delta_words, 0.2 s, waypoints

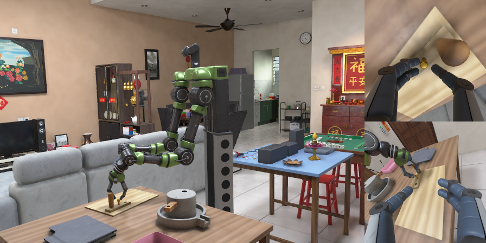R -412 515 2060, -18 37 -91, -88 36 32, 50, tips 0 -34 146, 12 33 147, -12 33 147. L -383 630 1786, 0 100 0, -100 0 -2, 23, tips 0 21 145, 12 -19 147, -12 -19 147. Base. Camera 1502, 0 12 99, 100 3 0

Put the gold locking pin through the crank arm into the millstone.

R tipaway 0 open 1t500500500i500500500m500500500 L down 13 tipaway 0 close 8t500496500i500505500m500505500 B500500500
